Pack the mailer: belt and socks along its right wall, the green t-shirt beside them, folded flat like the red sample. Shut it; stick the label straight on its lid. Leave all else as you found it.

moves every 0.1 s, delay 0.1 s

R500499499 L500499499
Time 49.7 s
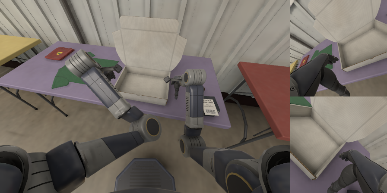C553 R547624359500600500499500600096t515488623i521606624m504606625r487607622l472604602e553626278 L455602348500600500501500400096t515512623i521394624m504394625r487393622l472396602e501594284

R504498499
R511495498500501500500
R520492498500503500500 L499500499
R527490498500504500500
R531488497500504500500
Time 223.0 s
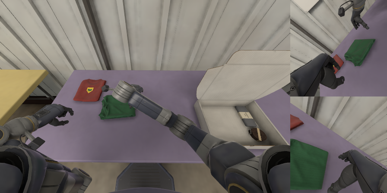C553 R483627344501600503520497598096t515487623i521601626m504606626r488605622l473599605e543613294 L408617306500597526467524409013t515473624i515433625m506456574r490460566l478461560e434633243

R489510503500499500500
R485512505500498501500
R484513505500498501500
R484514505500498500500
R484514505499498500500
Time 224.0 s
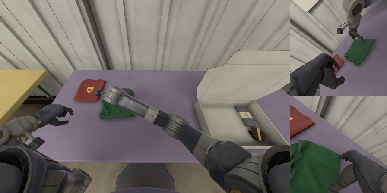C553 R467641349500600501514499599096t515487623i521601626m504606626r488607622l472604602e535611294 L408617306500597526467524409013t515473624i515433625m506456574r490460566l478461560e434633243

R492519502
R494519501
R496516500
R498512500
hold
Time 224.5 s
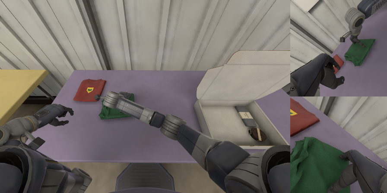C553 R463652351500600501513499599096t515487623i521601626m504606626r488607622l472604602e532611293 L408617306500597526467524409013t515473624i515433625m506456574r490460566l478461560e434633243

R501501499
hold
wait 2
R500501499
R500502499
R501502499
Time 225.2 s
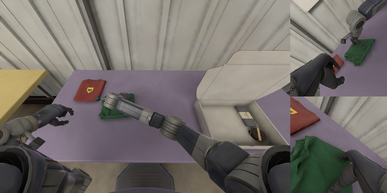C553 R462654351500600501513499599096t515487623i521601626m504606626r488607622l472604602e532611293 L408617306500597526467524409013t515473624i515433625m506456574r490460566l478461560e434633243

R501502499
R501502499
R501502499t501501500i500505498
R501503499i501506498
R501503499i501507498
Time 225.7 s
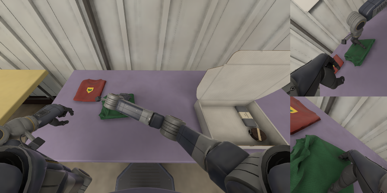C553 R462655351500600501513499599096t515487623i521601626m504607626r488607622l472604602e532611293 L408617306500597526467524409013t515473624i515433625m506456574r490460566l478461560e434633243

R501503499
Ri500505499
Rm500499500
Rt501502501
Ri500501500
Rt501503501i500501500m500499500
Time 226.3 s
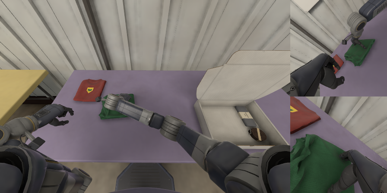C553 R462656351500600501513499599096t515487622i521608623m504607625r488607622l472604602e532611293 L408617306500597526467524409013t515473624i515433625m506456574r490460566l478461560e434633243

Ri500499500
hold
hold
Rt501503501m500499500
Rt501504501
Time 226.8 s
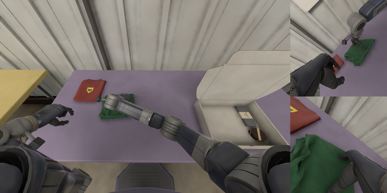C553 R462656351500600501513499599096t515487623i521604625m504607625r488607622l472604602e532611293 L408617306500597526467524409013t515473624i515433625m506456574r490460566l478461560e434633243

R501502499
Rt502505501
hold
Ri500504498
hold
Rt501502500
Ri501504498
hold
Ri501505498
hold
hold
Rt500502501i500504498m500499501
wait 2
Rt500502500
hold
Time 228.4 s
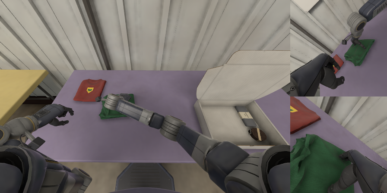C553 R462656351500600501513499599096t516490623i521605624m504606626r488607622l472604602e531611293 L408617306500597526467524409013t515473624i515433625m506456574r490460566l478461560e434633243

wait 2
R503502499500499500500i500505497
R506502499500497500500
R511502498500494500500i500506497
R516502497500492500500t499502501
R519502497500490500500t498502501m499499500
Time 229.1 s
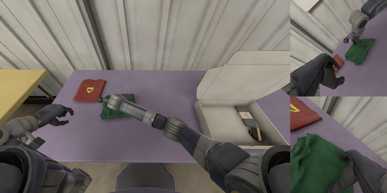C553 R465656351500600501507499600096t517491623i521607624m504606626r488607622l472604602e535613292 L408617306500597526467524409013t515473624i515433625m506456574r490460566l478461560e435633243

R520502497500489500500
R520503497500489500500t498502500i501503498
R518503497500489499500t497502500i501500500
R516503496500489499500m500499500
R515503496500489500500t497501500
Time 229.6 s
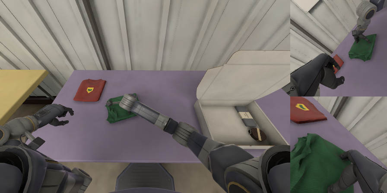C553 R474656350500600501487499599096t516491623i521606624m504606625r488607622l472604602e547619288 L408617306500597526467524409013t515473624i515433625m506456574r490460566l478461560e434633243

R513503497500489500500
R512503497500488499500
R511503497500488499500i500501499
R510502497500488500500
R510503497500488500500
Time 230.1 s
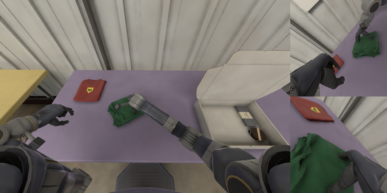C553 R480656349499600501466499594096t515491623i521605624m504606625r488607622l472604602e555622284 L408617306500597526467524409013t515473624i515433625m506456574r490460566l478461560e434633243

R511503497500488500500
R511503497500489500500i500503499
R510503497500489500500
R510503497500488500500
R511503497500488500500i500502499
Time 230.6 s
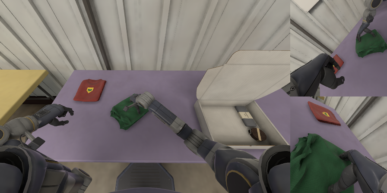C553 R484656348499600501447498585096t515491623i521606624m504607625r488607622l472604602e560624281 L408617306500597526467524409013t515473624i515433625m506456574r490460566l478461560e434633243

R511502498500488500500
R510503498501488500500i500501499
R510503497501488500500i500501499
R510503497500488499500
R511503497500488499500
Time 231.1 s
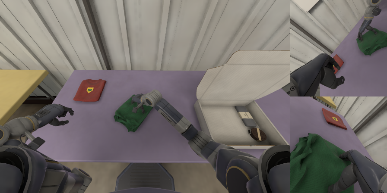C553 R488656347498600501431498572096t515491623i521605624m504607625r488607622l472604602e565625279 L408617306500597526467524409013t515473624i515433625m506456574r490460566l478461560e434633243

R511503498500488500500t499501500i501503498
R511503498500488500500i501504498
R511503497500488500500
R510503497500488500500i501505498
R510503498500488500500
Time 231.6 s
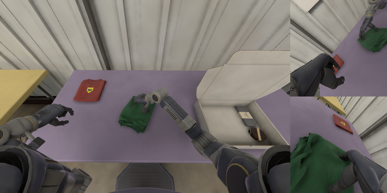C553 R493656346499600501416498554096t515492623i521605624m504607625r488607622l472604602e569624279 L408617306500597526467524409013t515473624i515433625m506456574r490460566l478461560e434633243

R511503498500488500500t499501501i501505498
R511503497500488500500t499501500i501505497
R510503497500488500500m500498501
R510503497500488500500
R510503498500490500500
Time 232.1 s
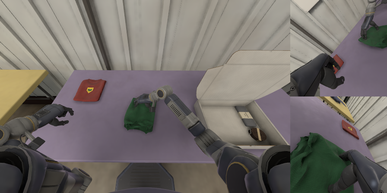C553 R498656345499600501406498534096t516493623i521607624m504607625r488607622l472604602e572622281 L408617306500597526467524409013t515473624i515433625m506456574r490460566l478461560e434633243

R509503498500492500500
R506503498500494500500
Ri500505497m500497500
hold
hold
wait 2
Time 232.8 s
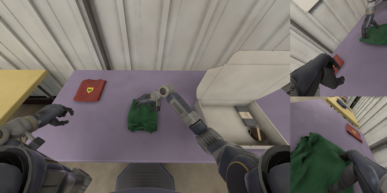C553 R500656344499600501403499524096t516493623i521608623m504606625r488607622l472604602e573621282 L408617306500597526467524409013t515473624i515433625m506456574r490460566l478461560e434633243

Rm501498501
Ri501504498
L502499500t500506500i500494500
L508501500499500500500t500514500i500486500
L515503500498501500500t500522500i500479500
L523505500496501500500
Rm501498500 L530506500495501500500i500490500
L532506500495501500500
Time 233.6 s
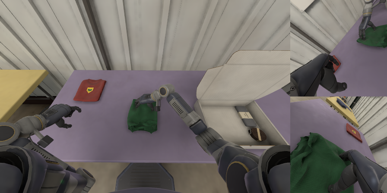C553 R500656345499600501403498524096t516493623i521608623m504606626r488607622l472604602e573621282 L416618306500598522466520408044t515494624i515413625m506456574r490460566l478461560e438633243

L532506500495502500500
Ri500503498 L532507501495502500500
L532507501495501500500
Rm500499500 L532506501495501500500
L532506501495502500500
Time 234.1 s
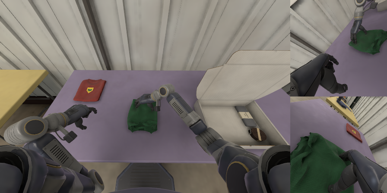C553 R500656344499600501403498524096t516493623i521607624m505606625r488607622l472604602e573621282 L433622307500599512463511408048t515496624i515411625m506456574r490460566l478461560e447634241

L532507500495502500500
L532507500495501500500
L532507501495501500500
Ri500504498 L532507501495502500500
L532507501495502500500
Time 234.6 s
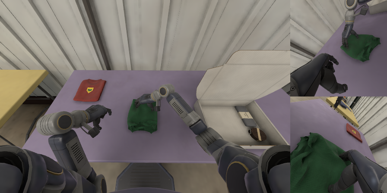C553 R500656344499600501403499524096t516493623i521607624m504606625r488607622l472604602e573621282 L451627307500600502461502408048t515496624i515411625m506456574r490460566l478461560e452634238

Rm500499501 L532507501495501500500
L531507501495501500500
L530508502495501500500
Ri500505497m500498500 L529510505495501500500
R502503500 L528512508494501499500e478500519
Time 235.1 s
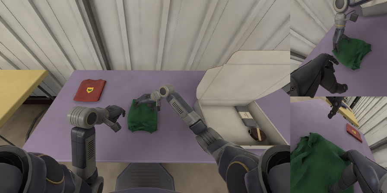C553 R500656344499600501403498524096t516493623i521607624m504607626r488607622l472604602e573621282 L468631309500600491459492409048t515496624i515411625m506456574r490460566l478461560e448634239

L527514509494500499500
L526516510494500500500
Ri500504498 L526516511494500500500
L523518510494500499500
L518521507496500499500
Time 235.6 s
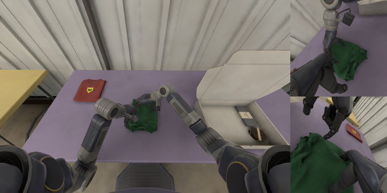C553 R500656345499600501403499524096t516492623i521608623m504606625r488607622l472604602e573621282 L483639314500598479458481411048t515496624i515411625m506456574r490460566l478461560e437633251

L513523504498500500500
Ri501503498 L508521501
L503516500
L500509500
hold
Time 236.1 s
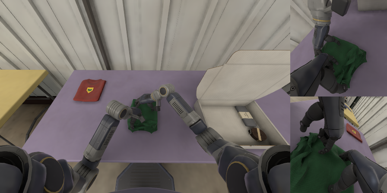C553 R500656344499600501403498524096t516492623i521608623m504606625r488607622l472604602e573621282 L488650316500597476458478412048t515496624i515411625m506456574r490460566l478461560e439633250

Rm499499501
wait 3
Rm500498500 L500500499
hold
L500500500
hold
Ri500504498
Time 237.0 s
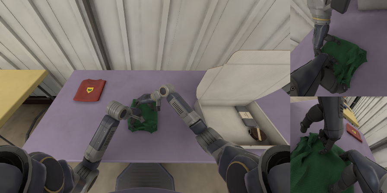C553 R500656345499600501403498524096t516492623i521608623m504606625r488607622l472604602e573621282 L487651316500597476458479412048t515496624i515411625m506456574r490460566l478461560e440633248

hold
L500500499
L500500496
L500500493
Rm500499500 L500501488499500500500
L500502484
L500503482
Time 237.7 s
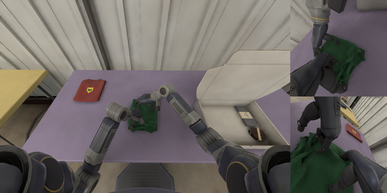C553 R500656344499600501403498524096t516492623i521608623m504606625r488607622l472604602e573621282 L487651313500597476458478412048t515496624i515411625m506456574r490460566l478461560e442634245

L500502482
L500501482
L500501482e526494471
L500501482
L500501482
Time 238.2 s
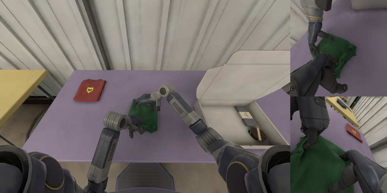C553 R500656345499600501403499524096t516492623i521608623m504606625r488607622l472604602e573621282 L487652303500597476458478412048t515496624i515411625m506456574r490460566l478461560e456633228

L500501481
L500500481
L500500482
Rm500498501 L499499483
L498495485
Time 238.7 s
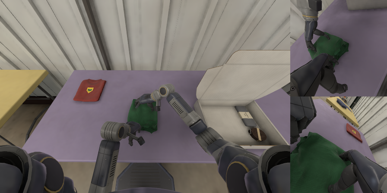C553 R500656345499600501403498524096t516492623i521608623m504607625r488607622l472604602e573621282 L487652294500597476458478412048t515496624i515411625m506456574r490460566l478461560e465627214

L496490487
L495488489
L495487491e492501499
L493487493500500500500e490503500
L489488496502500500500e496501499
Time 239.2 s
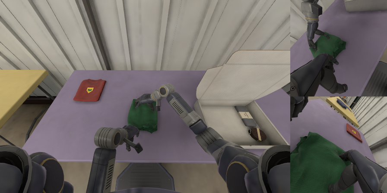C553 R500656345498600501403498524096t516492623i521608623m504606626r488607622l472604602e573621282 L485647287500597476458478412048t515496624i515411625m506456574r490460566l478461560e465624208

L487490498503500500500e501499498
Rm501498500 L486491500503500500500e503499499
L485491501503500500500e503499500
L485491501503500500500e503499501
L485491500503500500500
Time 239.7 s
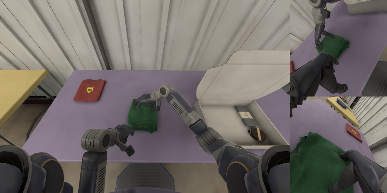C553 R500655345498600501403498524096t516492623i521608623m504606625r488607622l472604602e573621282 L478642286500598481458483411048t515496624i515411625m506456574r490460566l478461560e465623207

Ri501503498m500499500 L485491500503500500500
L485491501503500500500
L489493501
L495497500501500500500
Ri500504498m499498501
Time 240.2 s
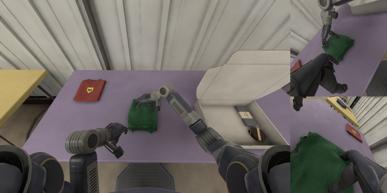C553 R500656345499600501403498524096t516492623i522607624m504606625r488607622l472604602e573621282 L470637287501599486458487410048t515496624i515411625m506456574r490460566l478461560e467624209

hold
hold
hold
hold
hold
hold
hold
hold
hold
Rm500499500
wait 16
Ri500504497
hold
hold
Rm501498500
hold
hold
B498500500
Rm500498501 B497500500
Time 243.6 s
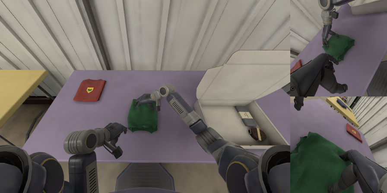C553 R500656345499600501403498524096t516492623i521608623m505606625r488607622l472604602e573621282 L470637287501599486458488410048t515496624i515411625m506456574r490460566l478461560e467624208

B496500500
B495500500
B493500500
Rt502500501i500504498 B492500500
Rt503500501m500499500 B492500500
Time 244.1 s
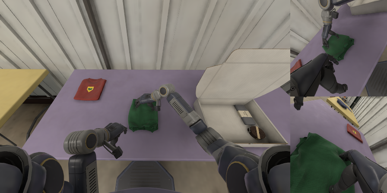C553 R500656345499600501403498524096t513492622i521608623m504606625r488607622l472604602e573621282 L470637287501599486458488410048t515496624i515411625m506456574r490460566l478461560e467623208

Rt504500501 B491500500
B491500500
Rt504501500i501504498 B490500500
Rt504501500 B490500500
Rt504501500 B490500500
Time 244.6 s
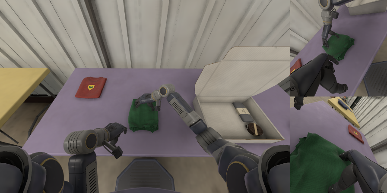C553 R500656345499600501403498524096t514491623i521608623m504606625r488607622l472604602e573621282 L470637287501599486458488410048t515496624i515411625m506456574r490460566l478461560e467623209

B490500500
Rt504501501 B490500500
B490500500
B490500500
Rt503501500 B491500500
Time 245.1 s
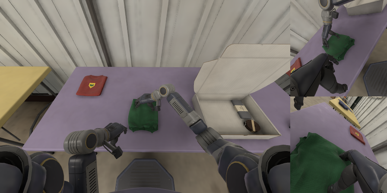C553 R500656345499600501403498524096t516490623i521608623m504606625r488607622l472604602e573621283 L470637287501599486458488410048t515496624i515411625m506456574r490460566l478461560e467623209

B492500500
Rt502501500 B493500500
B494500500
B495500500
Rt501501501 B497500500
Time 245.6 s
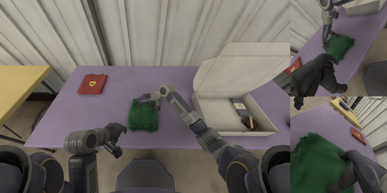C553 R500656345499600501403498524096t516490623i521608623m504606625r488607622l472604602e573621282 L470637287501599486458488410048t515496624i515411625m506456574r490460566l478461560e467624209

Rm501499501 B498500500
hold
Rt502501500 B499500500
B498500500
B497500500
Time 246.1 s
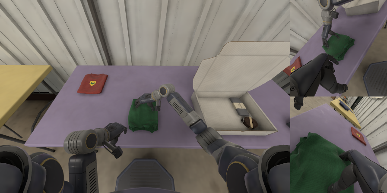C553 R500656345499600501403498524096t515491623i521608623m504606626r488607622l472604602e573621282 L470637287501599486458488410048t515496624i515411625m506456574r490460566l478461560e467624208

B496500500
Rt502501500 B495500500
Rm500499500 B494500500
B493500500
Ri501503498 B492500500
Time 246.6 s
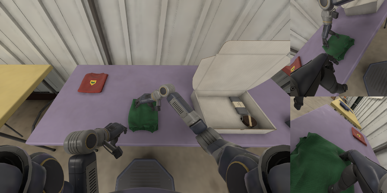C553 R500656345499600501403498524096t515491623i521608623m504606626r488607622l472604602e573621282 L470637287501599486458488410048t515496624i515411625m506456574r490460566l478461560e467623208

Rm501499500 B492500500
B491500500
B490500500
Rt503501501m500499500 B490500500
Ri500504498 B490500500
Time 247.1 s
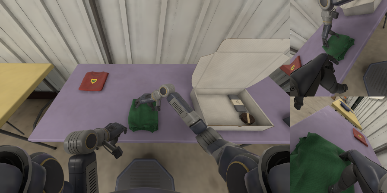C553 R500656345499600501403498524096t515491623i522607624m504606625r488607622l472604602e573621282 L470637287501599486458488410048t515496624i515411625m506456574r490460566l478461560e467623209

B490500500
B490500500
B490500500
B490500500
Rt502501500 B491500500
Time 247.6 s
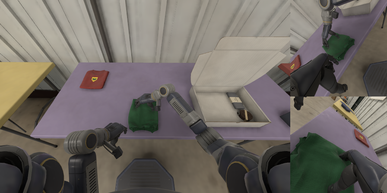C553 R500656345499600501403498524096t516491623i521607624m504606625r488607622l472604602e573621283 L470637287501599486458488410048t515496624i515411625m506456574r490460566l478461560e467623209

B492500500
Ri500505497 B493500500
B494500500
B496500500
B497500500
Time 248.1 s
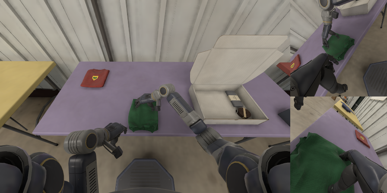C553 R500656345499600501403499524096t515491623i521608623m504606625r488607622l472604602e573621282 L470637287501599486458488410048t515496624i515411625m506456574r490460566l478461560e467624209

Ri501504498 B498500500
B498500500
B492500500
Rt503501500 B479500500
B467500500
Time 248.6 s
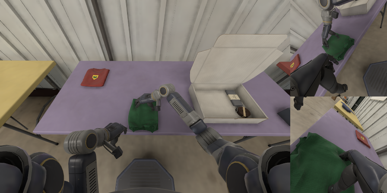C553 R500656344499600501403498524096t515491623i521608623m504607625r488607622l472604602e573621282 L470637286501599486458487410048t515496624i515411625m506456574r490460566l478461560e467623208

B465500500
B474500500
Ri500503498
Ri500499500
Ri500498500
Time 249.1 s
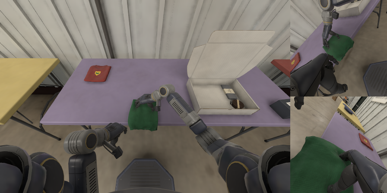C552 R500656346499600501403498524096t518491623i521608623m504606625r488607622l472604602e573621284 L470637288501599487458488410048t515496624i515411625m506456574r490460566l478461560e467624210

Rt498501500
hold
R501502497t495502500m500501500
Ri500503499
Rt496501501
